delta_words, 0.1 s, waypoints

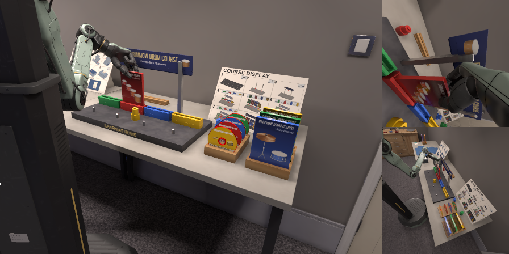R -282 268 1193, 59 75 -30, 47 -2 88, 12, tips 19 38 149, 31 69 150, 8 70 150, -14 51 67. Base. Camera 485, 2 41 91, 100 -4 0

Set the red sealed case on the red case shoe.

R up 17 open 15t500492500i500510500m500509500r500498506 B500500500
